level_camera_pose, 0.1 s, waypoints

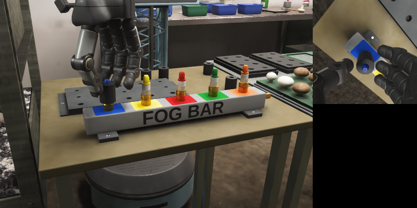R -96 180 546, 0 100 -1, 47 1 89, 39, tips 0 -32 176, 30 30 178, 0 30 178, -30 30 178. Camera 293, 0 39 92, 100 0 0
R476545387500600499547501589039t500500500i500500500m500500500r500500500

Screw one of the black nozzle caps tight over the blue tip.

R476545386500600499508501600037t500502500i500498500m500497500r500498500
